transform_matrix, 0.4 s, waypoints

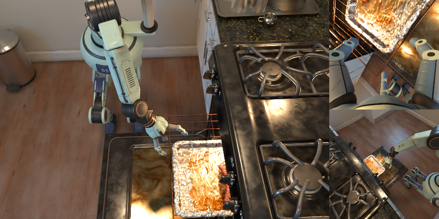R 491 293 355, 2 53 -85, -1 -85 -53, 124, tips 0 -70 147, 61 35 147, -61 35 147. Camera 1168 268 1467, -60 0 -80, 3 100 -2
matrix: 1.000 -0.007 0.022 0.491 -0.018 -0.849 0.528 0.293 0.015 -0.528 -0.849 0.355; gripper: 0.124; thumb: 0.000 -0.070 0.147; index: 0.061 0.035 0.147; middle: -0.061 0.035 0.147

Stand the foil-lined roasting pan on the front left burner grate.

matrix: 0.999 -0.041 0.027 0.489 -0.049 -0.852 0.522 0.292 0.001 -0.522 -0.853 0.350; gripper: 0.125; thumb: 0.000 -0.070 0.146
